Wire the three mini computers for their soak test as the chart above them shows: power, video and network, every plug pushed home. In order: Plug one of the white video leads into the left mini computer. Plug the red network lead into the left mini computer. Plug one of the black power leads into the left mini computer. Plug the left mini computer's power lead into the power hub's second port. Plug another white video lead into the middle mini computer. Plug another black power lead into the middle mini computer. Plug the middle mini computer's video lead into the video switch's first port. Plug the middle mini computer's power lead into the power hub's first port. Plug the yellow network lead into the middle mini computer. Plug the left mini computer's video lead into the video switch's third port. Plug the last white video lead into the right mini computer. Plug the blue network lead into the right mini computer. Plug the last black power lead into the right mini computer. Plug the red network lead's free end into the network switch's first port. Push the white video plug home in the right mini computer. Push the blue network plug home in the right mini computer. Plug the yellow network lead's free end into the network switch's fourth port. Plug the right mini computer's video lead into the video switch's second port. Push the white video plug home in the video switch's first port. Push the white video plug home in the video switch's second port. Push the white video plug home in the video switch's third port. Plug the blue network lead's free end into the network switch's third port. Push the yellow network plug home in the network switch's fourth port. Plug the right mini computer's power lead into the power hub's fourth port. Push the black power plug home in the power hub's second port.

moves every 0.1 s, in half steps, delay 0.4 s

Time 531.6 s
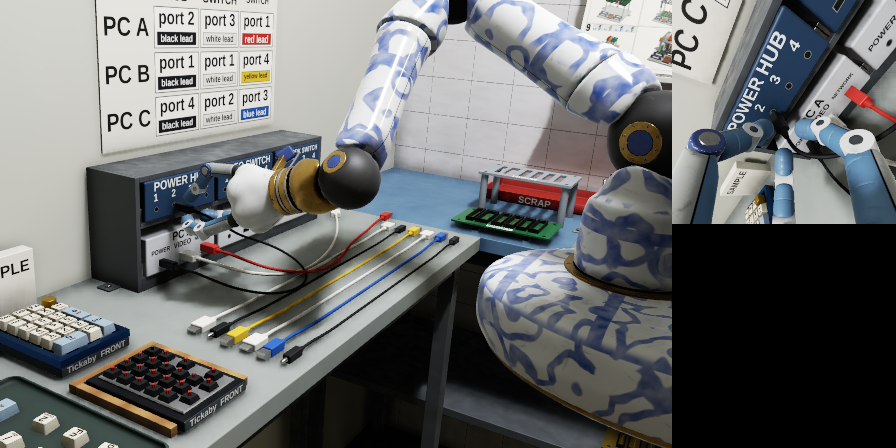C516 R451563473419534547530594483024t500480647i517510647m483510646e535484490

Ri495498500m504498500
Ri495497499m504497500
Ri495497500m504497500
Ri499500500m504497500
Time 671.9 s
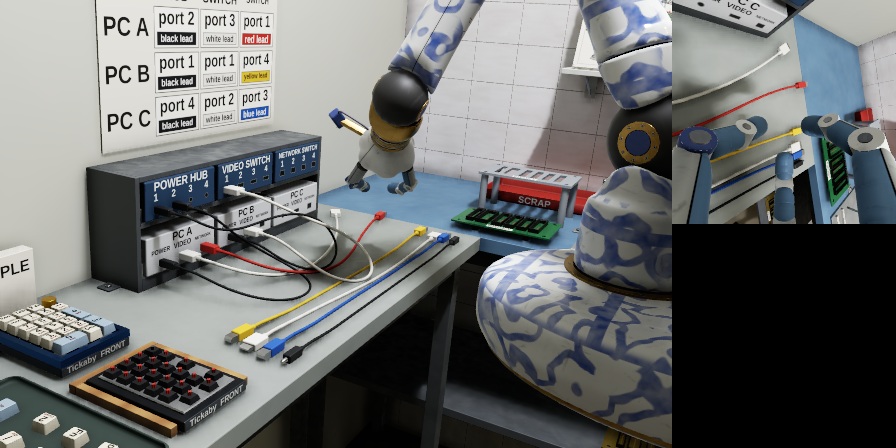C516 R519560524501563577587461530036t500474647i523513647m478513647e561451471

R514550518491534506500
R505528504495518504500
R500510500499506502500
hold
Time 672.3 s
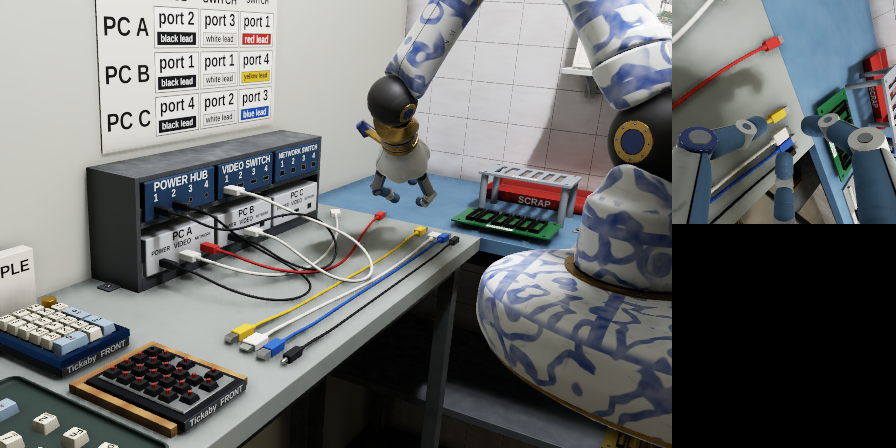C516 R534570540526572565594465502036t500474647i523513647m478513647e560458483

hold
hold
R501510508
R500520517
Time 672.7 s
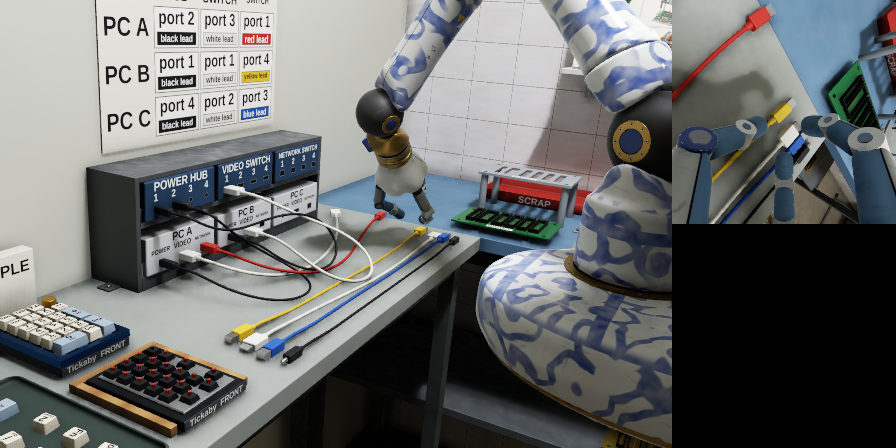C516 R536577542534575556594467488036t500474647i523513647m478513647e558463489

R499526522
R500526520
R502524514e497520520
R501522506
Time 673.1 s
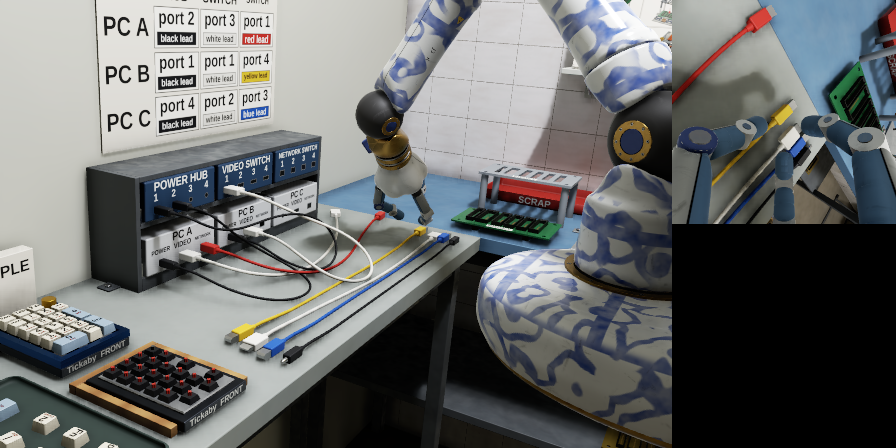C516 R536578543533575557594467488036t500474647i523513647m478513647e557464489

R500516503
R499510502
R492506504
R487502508
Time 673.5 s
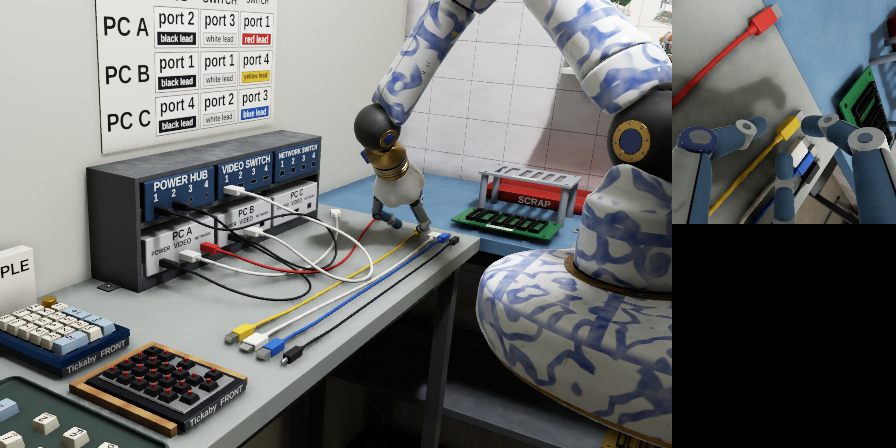C516 R536584547534575556594467488036t500474647i523513647m478513647e556468494

R484500508
R484500508
R491500506
R498498503497500500500
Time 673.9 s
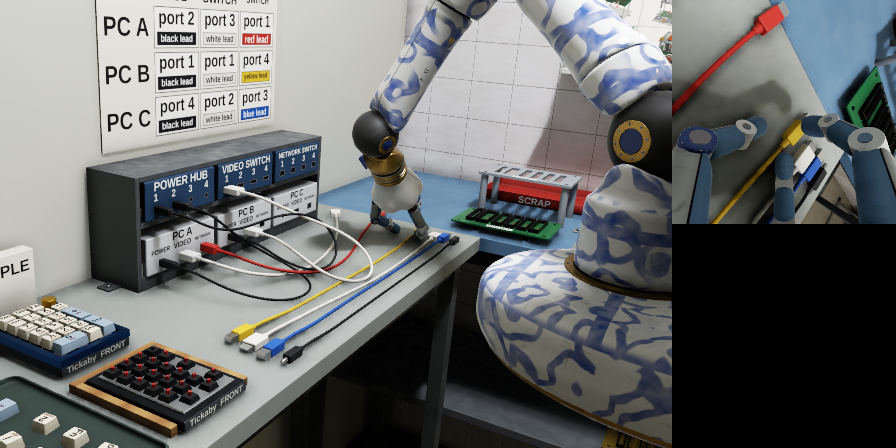C516 R535586548533575557594467488036t500474647i523513647m478513647e555470495

R506490505483500510500
R512484507468500519500
R518482509460500523500
R521488508458500526500
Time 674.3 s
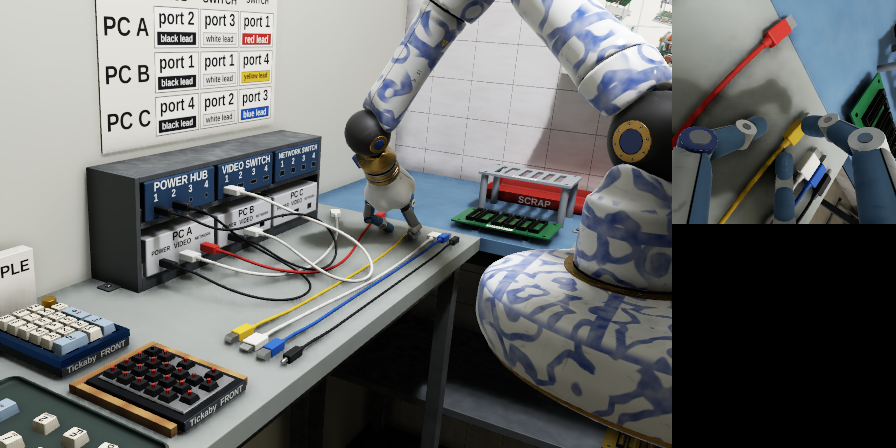C516 R532586549533576556594467488036t500474647i523513647m478513647e554471496

R524494511458500526500
R524498511461500525500
R517498508474500515500
hold
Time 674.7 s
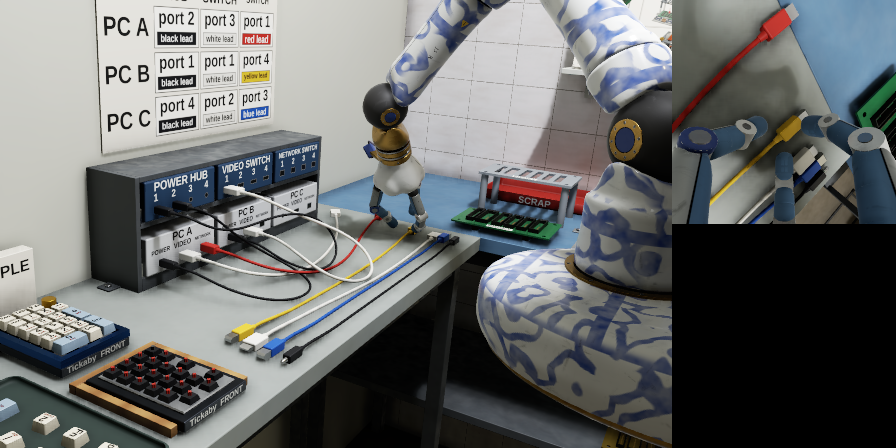C516 R535583550521591535598479495036t500474647i523513647m478513647e569467499

R501500498498500503500
hold
R500500500
hold
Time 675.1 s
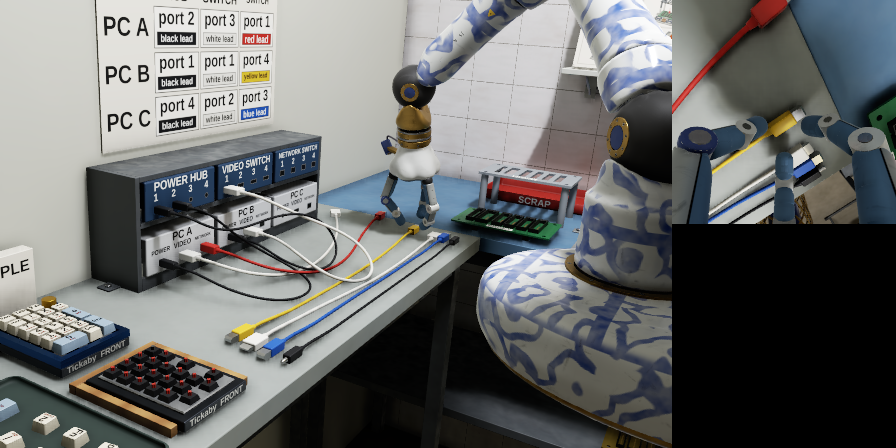C516 R538583551511598518599489498036t500474647i523513647m478513647e580468504

R498506506498496499500
R498512509500492500500
R498516509500494500500
R500516503
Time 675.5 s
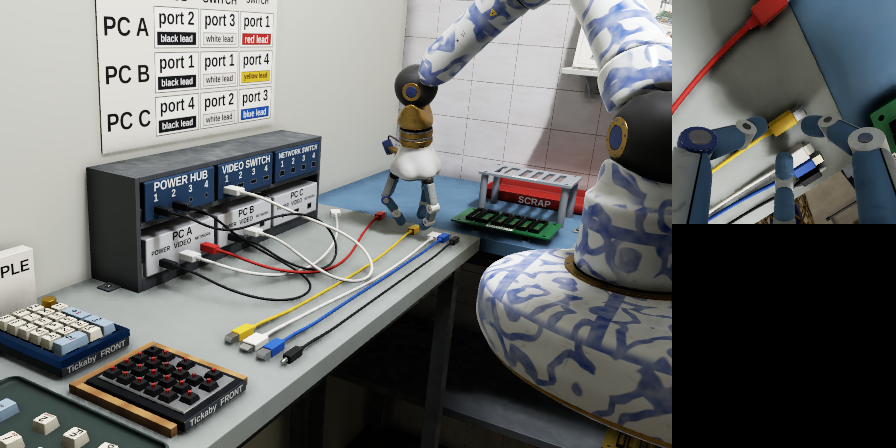C516 R538583551510598517600490498036t500474647i523513647m478513647e581468504

R500512500
R500510500
R500508500
R500508500i499499500
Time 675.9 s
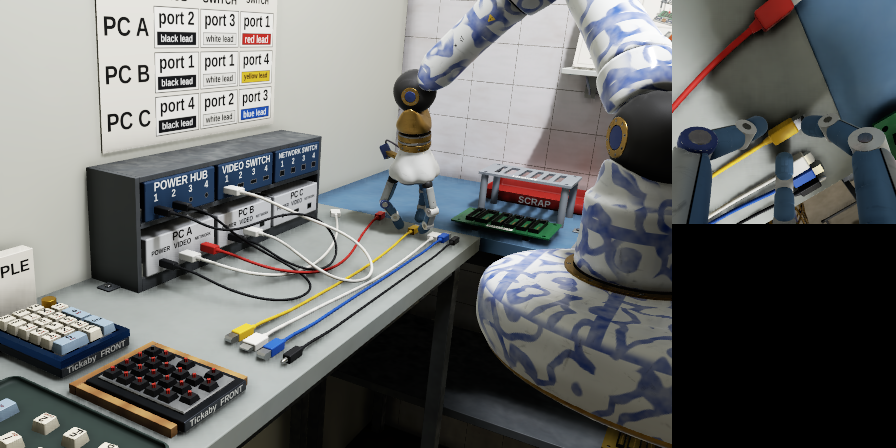C516 R538586552510598517599490502036t500474647i523513647m478513647e581470506

hold
Rt500501501i499500500m502498500
Rt500503501m504497500
Rt500504501i501500500
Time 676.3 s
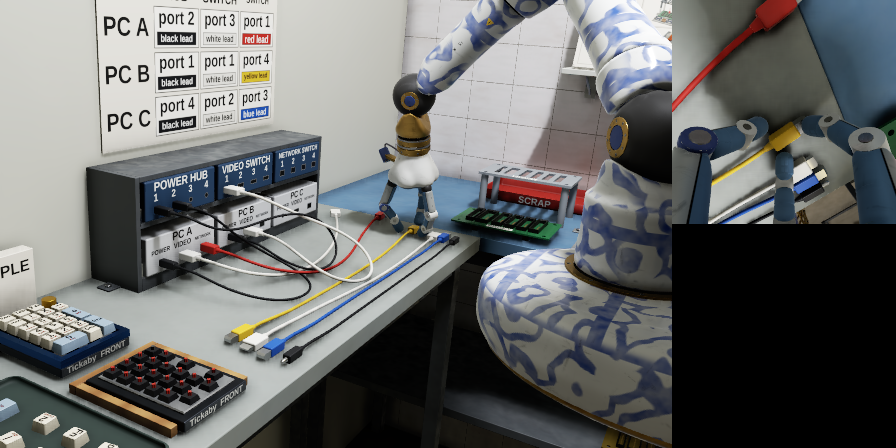C516 R537587552509598518600490502036t500475646i523514647m478513646e580471506

R504508501t500504500m504497500
Rt500504500m504497500
Rt500504500
Rt500504501m504498501
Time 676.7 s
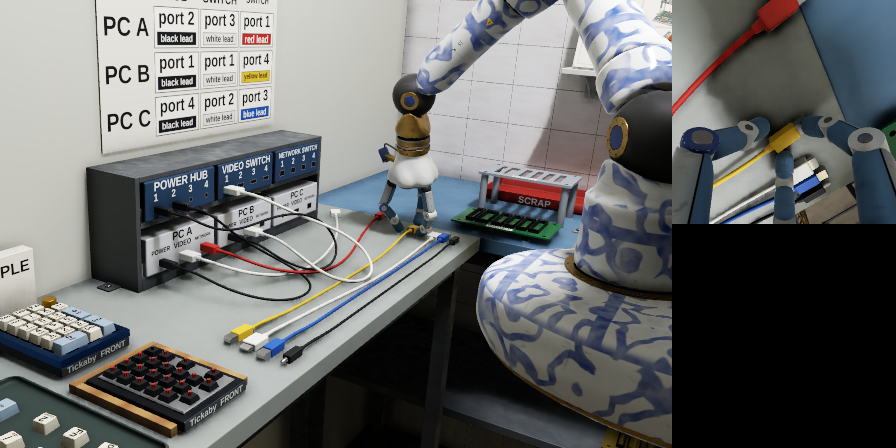C516 R537587552509598518600491502032t500477646i523514647m480512646e580471506

Rt500503501m504498501
Rt500503501i499500500
Rt500501499i496498499m502498498
Rt500501499m502498498
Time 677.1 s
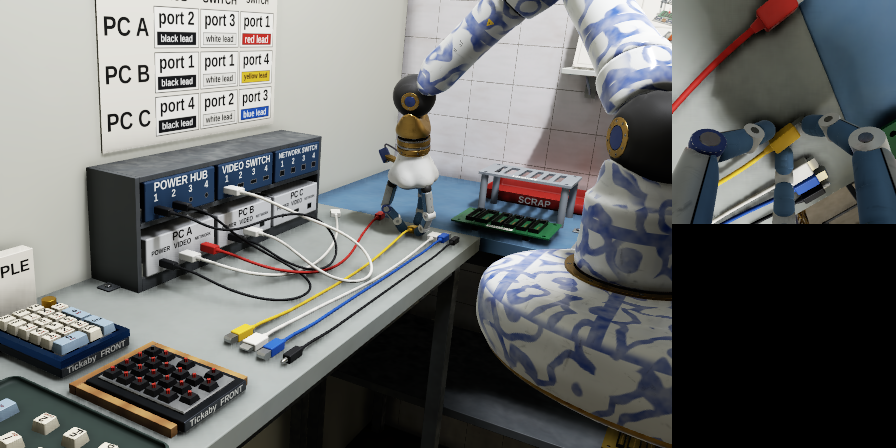C516 R537587552509598518600491502025t500484646i524513647m485509646e580471506

hold
hold
R500500497514500491500
R498496496528500483500
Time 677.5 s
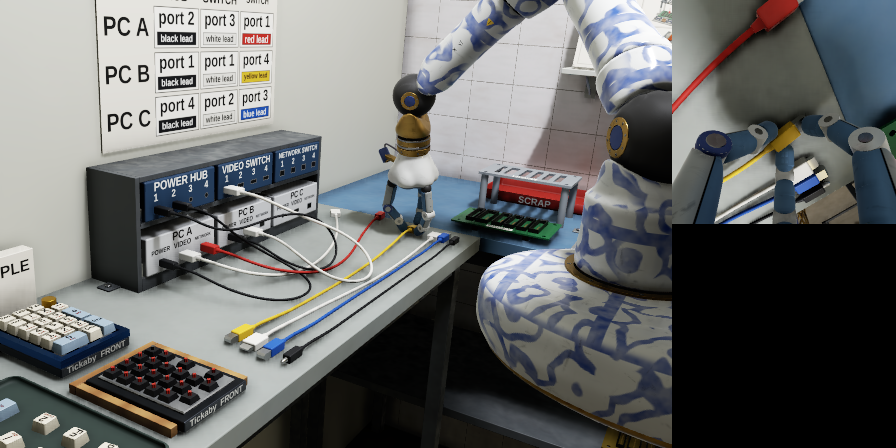C516 R537587552509598518600490502023t500485646i523513647m487508646e580471506

R495496494536500479500i498499499m501498499
R496498495537500481500t500502499i498499499
R496498495538500479500
R495498494538500479500i499500500e432510477
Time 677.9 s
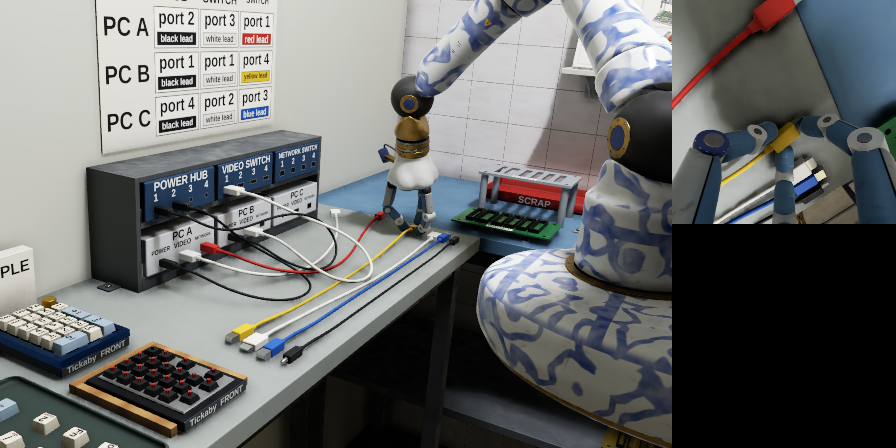C516 R537587552513596524599487501021t500485646i522512646m487508646e578470505

R495498494537500481500
R496500495537500481500
R495500496538500479500
R495502496538500479500
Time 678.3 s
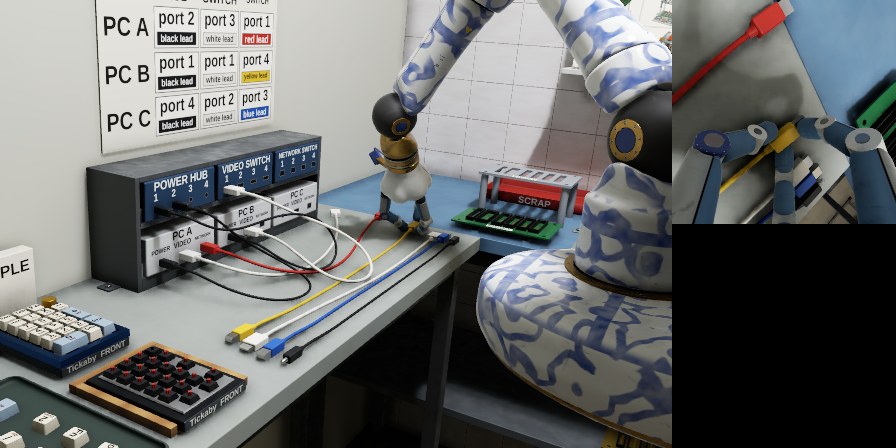C516 R537587552527582550596472495020t500485646i519511645m486508646e560468497

R496502495537498481500
R496502495534498481500
R498502496522500487500
R498500499
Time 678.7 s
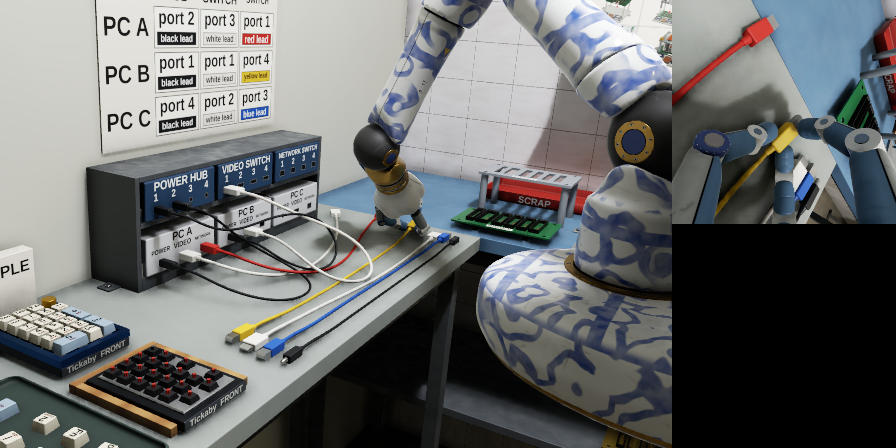C516 R537586551537563568591461486020t500485646i519511646m486508646e547475494

hold
hold
Rt500502499i498499499m504496498
R500498500t500506498i494497498m508494496
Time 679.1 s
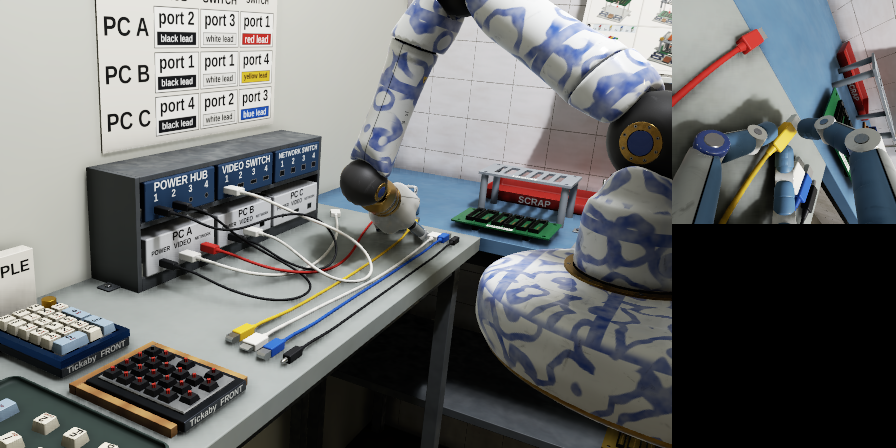C516 R536586551542547577587456479020t500485646i519511646m486508646e539481492

R500496500t500508496i491495496m511492494
R500494500
R501492498t500508497i495497498
R501492498t500508497m508490495
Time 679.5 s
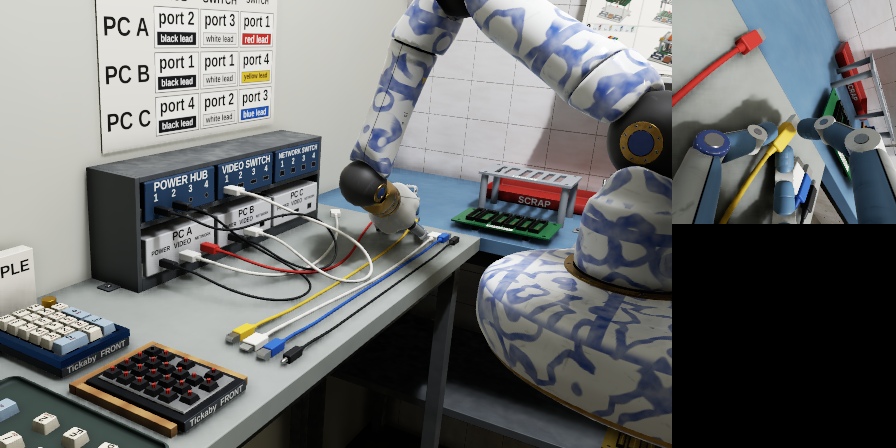C516 R536586551542547577587456479019t500485646i519511645m487508646e539481492

R500490500
R500490500
hold
R500498500
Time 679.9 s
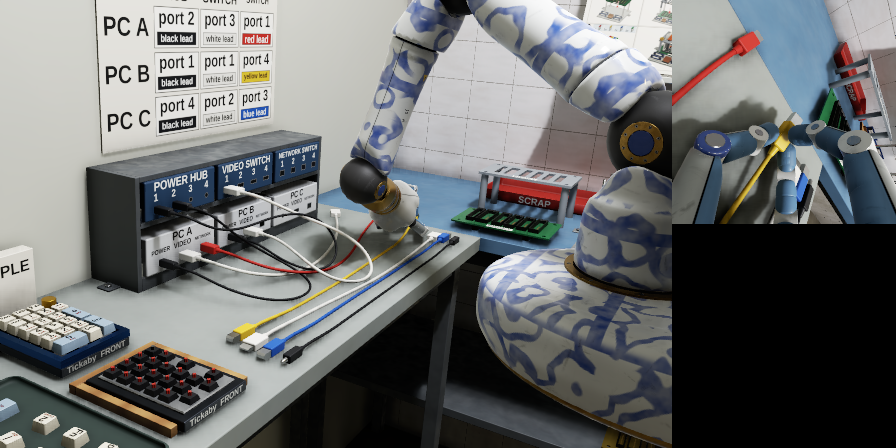C516 R536585551542547577587456479011t500486645i511507642m490509645e539480492

Rm507489494
hold
R500494500500498500500
R500466497499486502500
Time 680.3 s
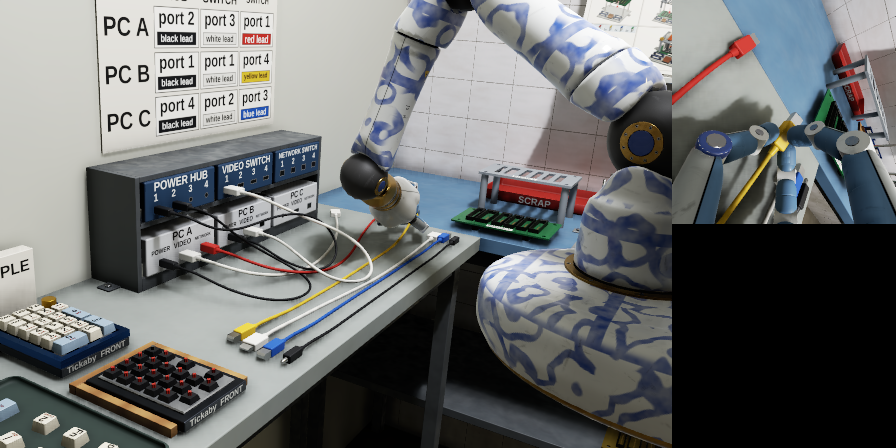C516 R536583551542547577587456479010t500486646i510506642m490509646e540479491

R496434492498474503500m506488495
R486412482494462505500
R473408472492452507500
R462418461492448507500t500510495i499499499m508488493
R451434453492448504500t500512494i497498498m511487492
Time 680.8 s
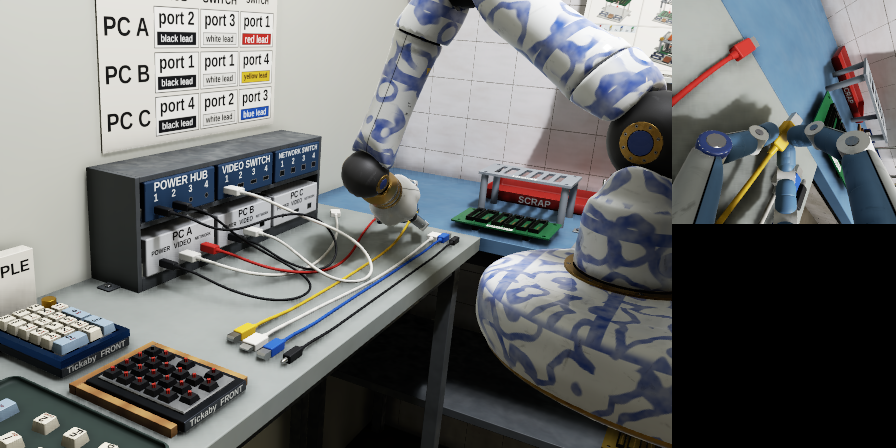C516 R536579551537548580589456485010t500486646i510506642m490509646e544472488

R437452447490448503500t501514493i494496497m513485490
R428468443490448503500t501515492i493496496m515484488
R422486441490448503500t501517490i492496495m517482485
R418502443489448502500t501519489i492495494m520481483
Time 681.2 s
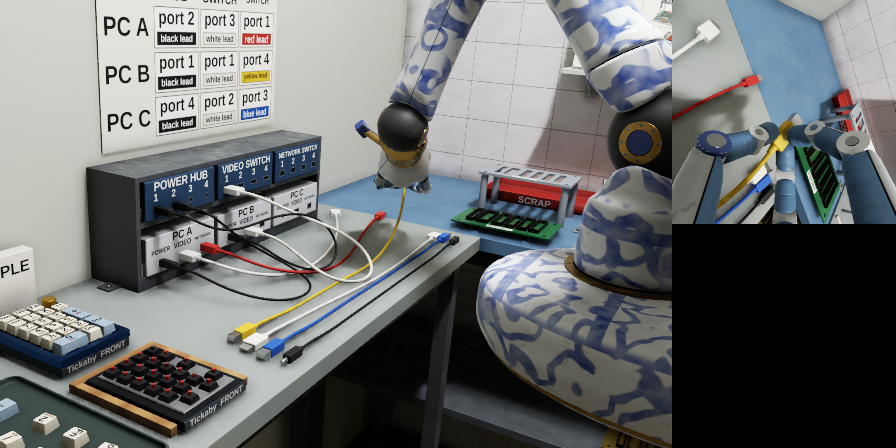C516 R529561544506553585590460518010t500486646i510506642m489508646e559454475

R414518445487448500500i493496495e507500510
R412530451487446500500i494496496m520480483
R413544459487446500500i495497498
R414558468488446499500
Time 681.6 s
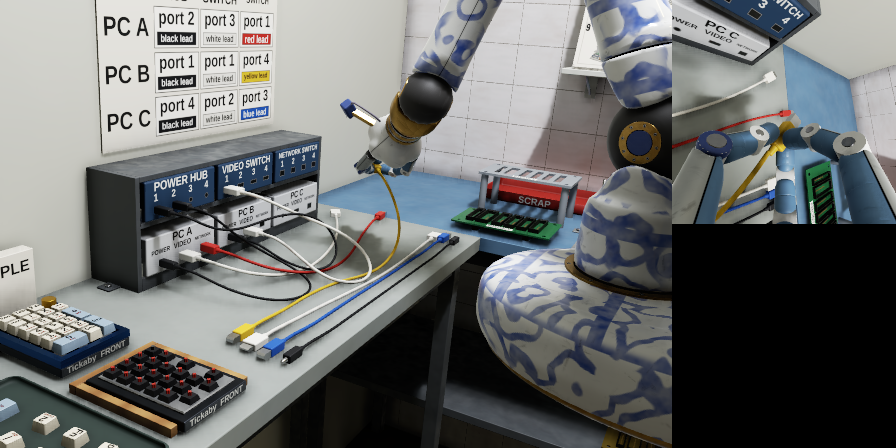C516 R513556532475558578577464552007t500487646i506504639m489508646e565448467

R420570480490448497500
R428578493491450498500
R442572504493462500500m519479483
R457562510494478501500
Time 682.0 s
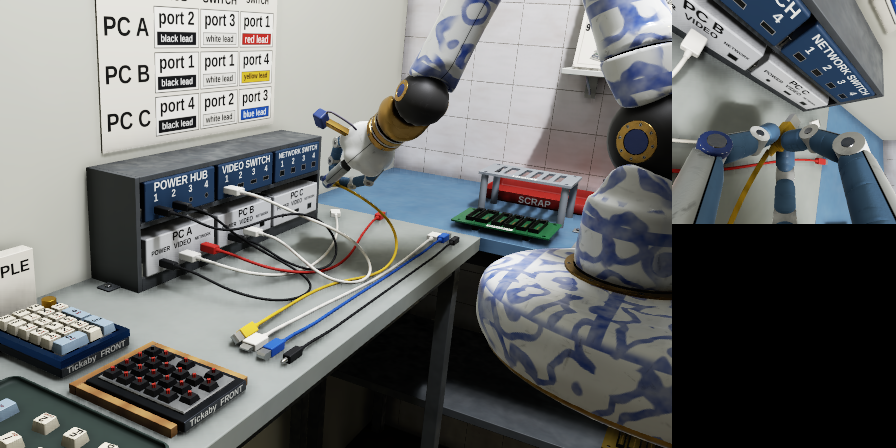C516 R494563521450564558552468579006t500487646i505503639m489508646e562453476

R477538508497490500500
hold
Rt500519489i497498498m519478482
R499500502499500502500
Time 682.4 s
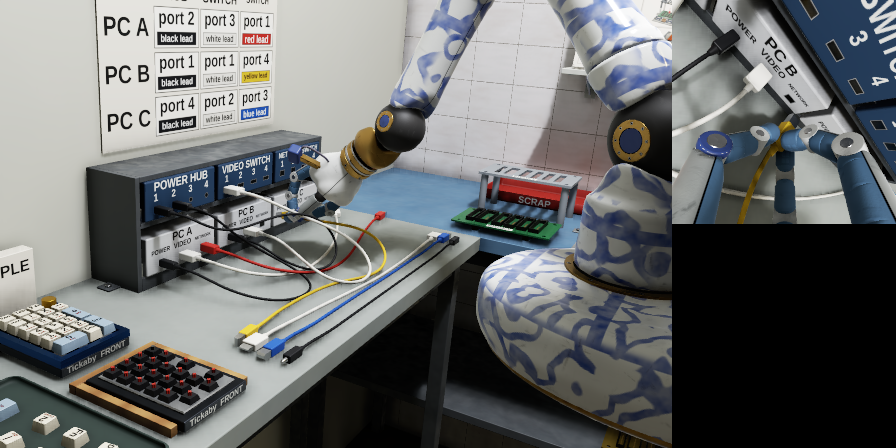C516 R480578520437567538525471593006t500487646i505503639m489508646e558465492

hold
hold
hold
Ri498499499
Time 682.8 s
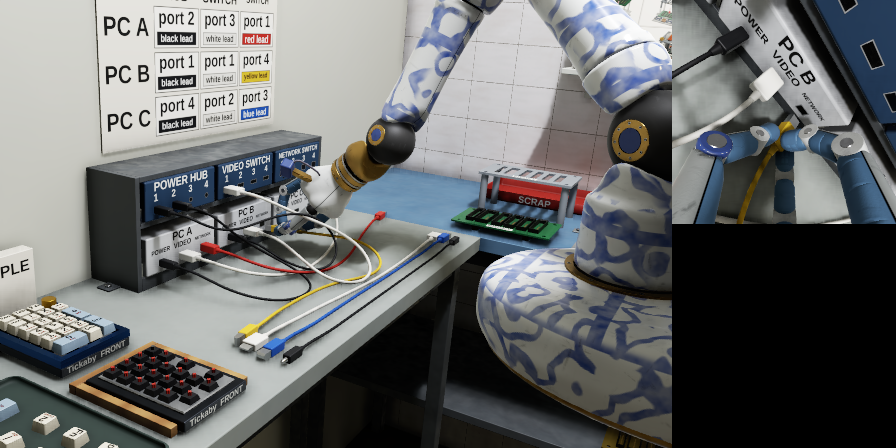C516 R478581520435568536522472593006t500487646i505503639m489507646e557467494

hold
hold
hold
R500500500506498502500
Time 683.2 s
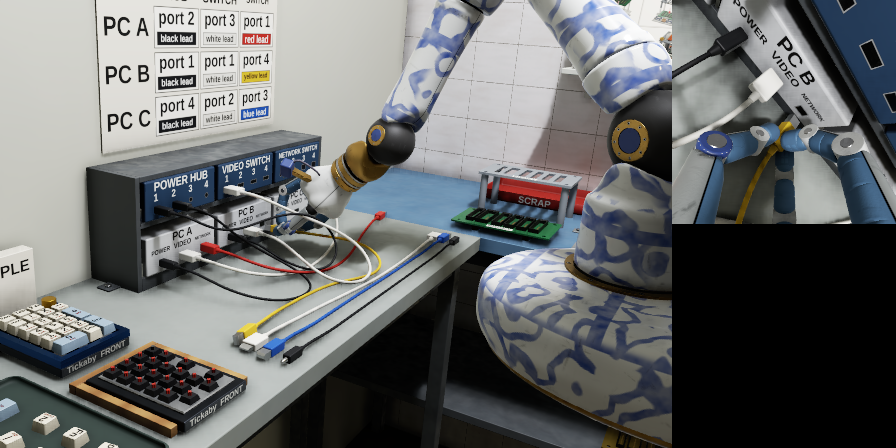C516 R478581520435567535522473594006t500487646i505503639m489507646e557467494

R498500499512496504500i499500500m519477482
R498500499515494504500
R498498499515494504500
R497498500512496504500
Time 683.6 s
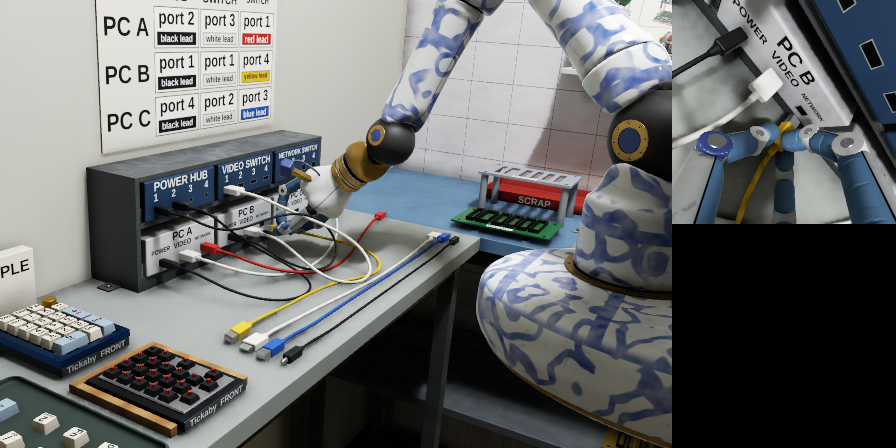C516 R478581521435567535523473594006t500487646i505503639m489507646e557467494

R497500500508498503500
R497500500506498502500
Ri500501501
R500500500
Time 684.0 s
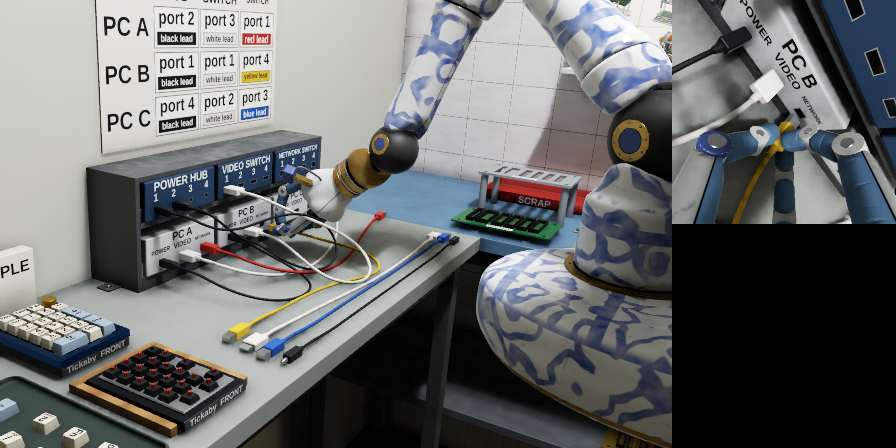C516 R478581521432562539520464591006t500487646i505503639m489507646e555469494

hold
hold
R496498502t500517490i502501502m516478484
R492498504498500499500t500514493i506503504m512482489
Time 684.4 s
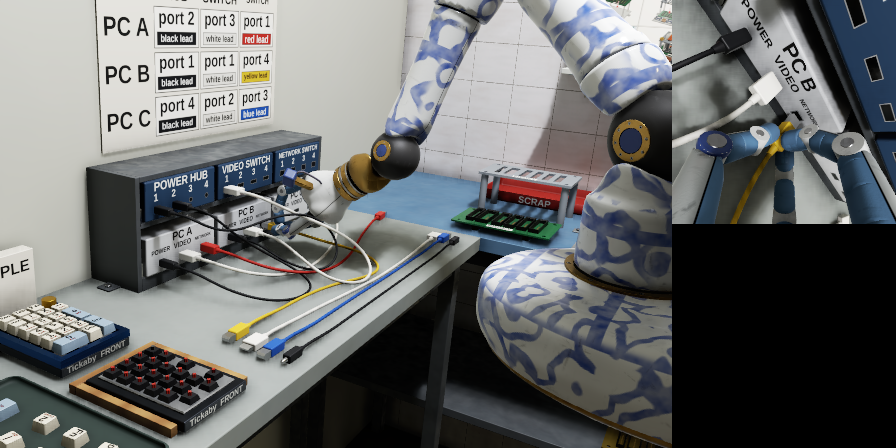C516 R477581521431559541519461590006t500487646i505503639m489507646e555470495

R491498506
R492498504t499515491i503501501m513482488
R490498507t500510494m509489493
R488498509t500512494i497498498m511488492
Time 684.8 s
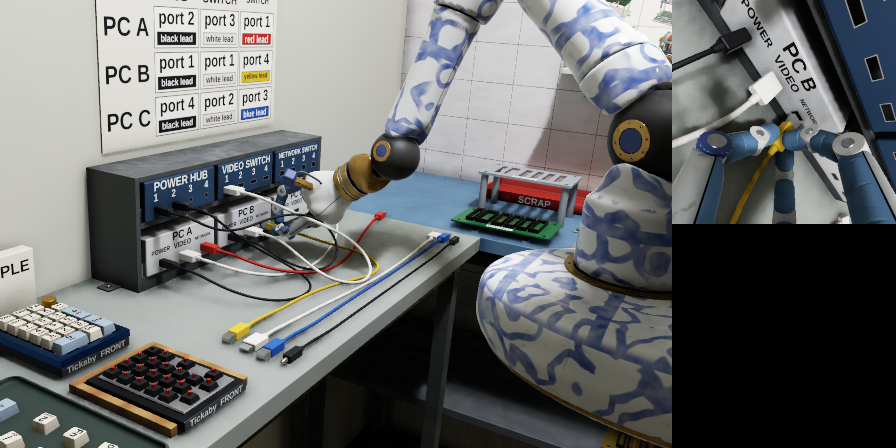C516 R477581521431559541519461590007t500487646i506504640m489507646e555470495

R490498507t500514493i495497497m514486490
Rt499515492i493496496m516484488
Rt499517491i493496495m519483486
Rt499519489i493496494m521482483
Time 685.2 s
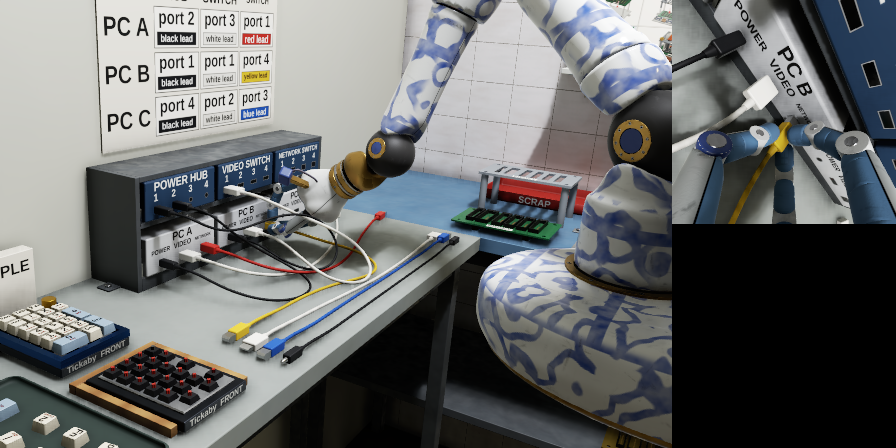C516 R475580522431560540519461590010t500486645i510506642m488508646e554470495

R495500504t499519489i494497496m521481483
R492500504i495497497m521481482
R490500507t499519489i496498498
R487498508
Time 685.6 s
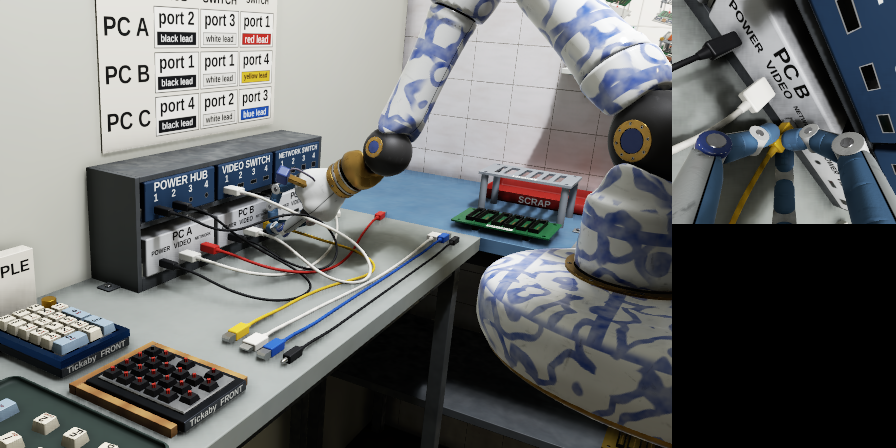C516 R475580522431560540519461590007t500487645i505503639m488507646e554470495

R487498508
R487498508
R488500509
hold
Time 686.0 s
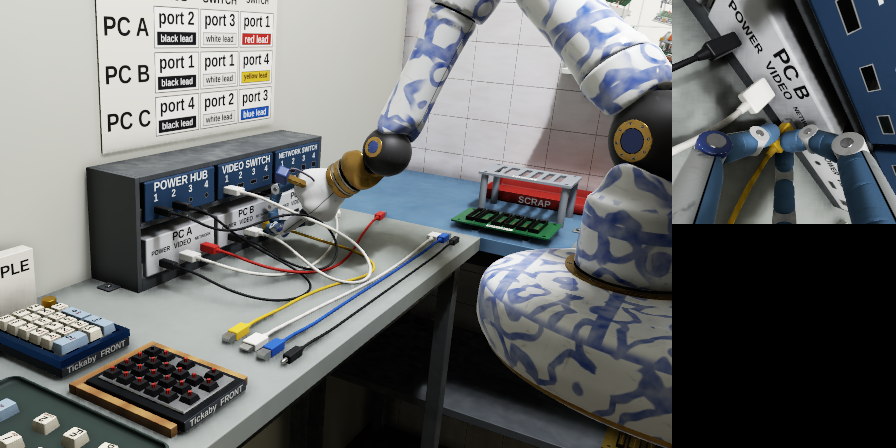C516 R474581523431560540519461590005t500487645i504502638m488507646e554470495

R494500505
hold
hold
R498500503t500510495i498499499m511490493
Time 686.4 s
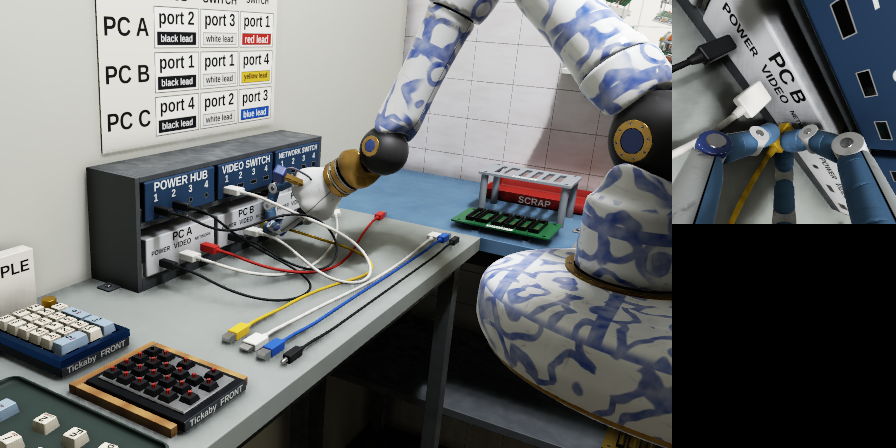C516 R473580523431560540519461590006t500487645i504503638m488507645e554470495

R502500501t500501500i499500500m501500500
R503500500t500499500i501500500m499500500
R506500499t500498500i502501500m499500500
R507500498t500498499m498500499
R509500494i501501500
R513496492i499500500
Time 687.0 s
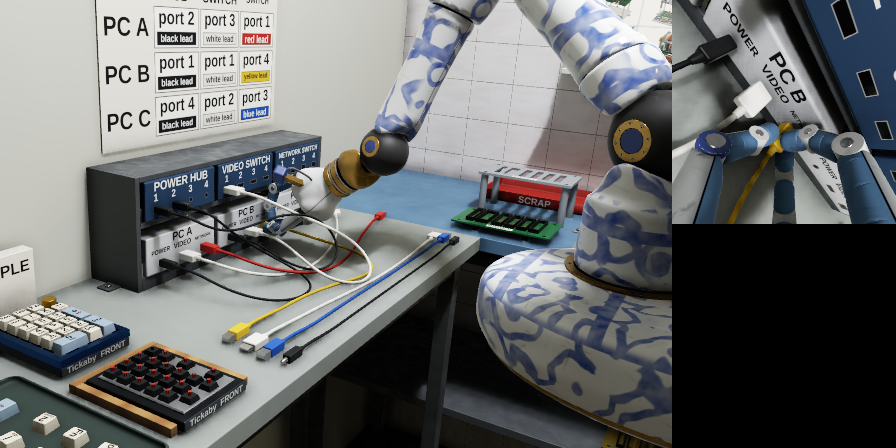C516 R473580523431560540519461590007t500486646i504503638m488508646e554470495

R513494492
R509496494
Rt500498501i506503504m498501501
Rt500497501i509505506m497501501
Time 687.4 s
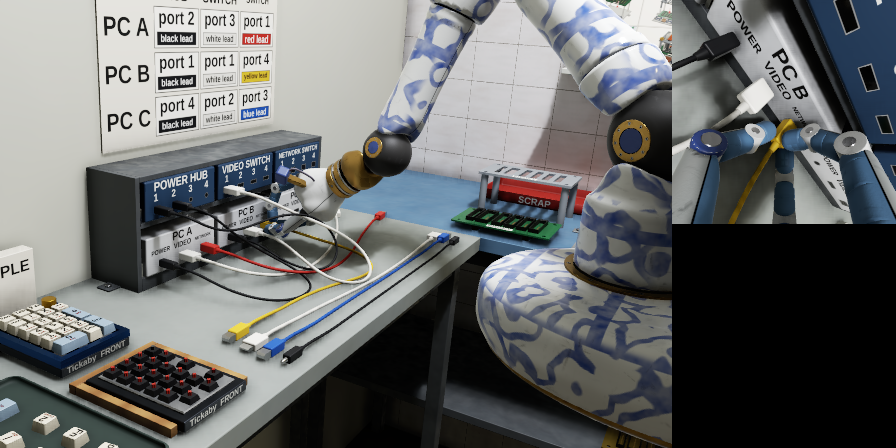C516 R475580522431560540519461590011t500483645i506503638m486509645e554470495

Ri510505506
R503494500t500496501i509505505m497502501
R512470497497506500500
R524442495492514504500i504502502
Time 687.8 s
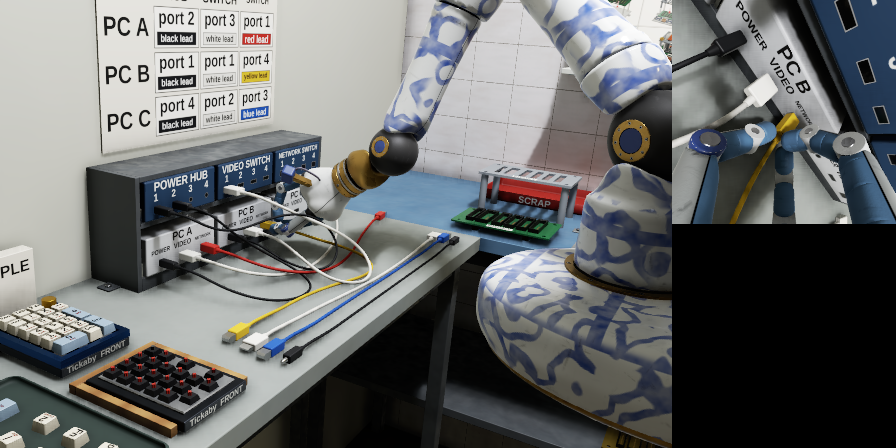C516 R477580521431560540519461590013t500482645i507504640m485509646e555469494

R530430497483532510500i502501501
R531434506472548514500
R529442512467556520500i501501500
R530448520466560522500
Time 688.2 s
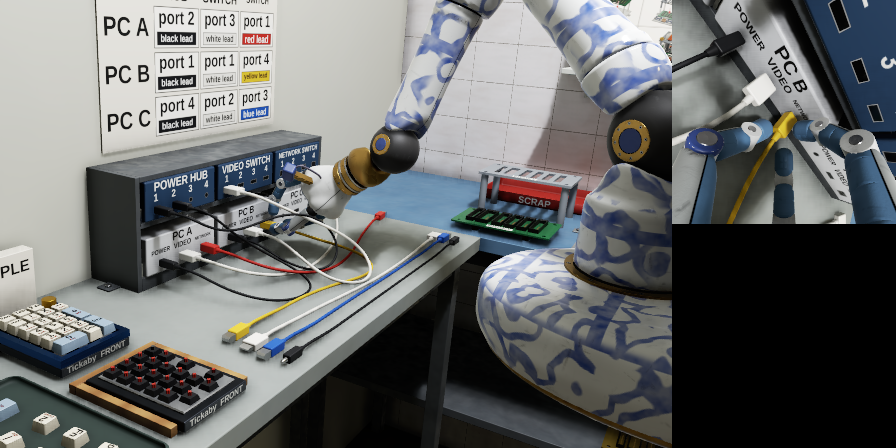C516 R478576521432560541522463590026t500478647i517510646m482511647e558463490

R530456527468560523500
R527464533470560523500
R528472539471560526500
R526478542471560526500
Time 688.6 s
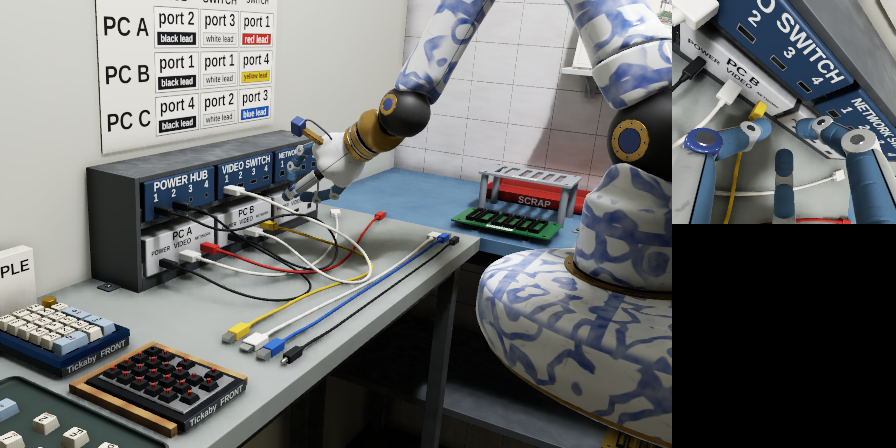C516 R484564522439562550550481585027t500478647i518510647m482511647e563455482

R526488545472560527500
R525494546474560528500
R525502546476560529500
R524508548477560530500
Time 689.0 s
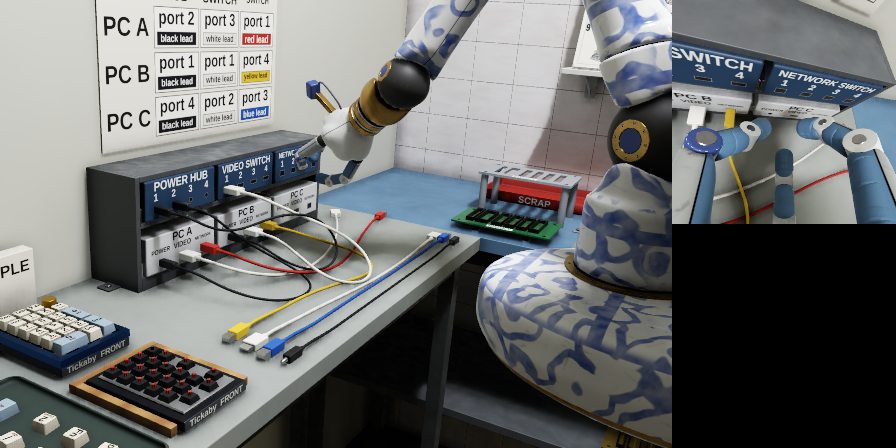C516 R490556529451564559582510557028t500478647i519511646m482511647e567451475

R521516546479560532500
R519522544479560532500e495522536
R517528540480558533500
R517534540482558534500
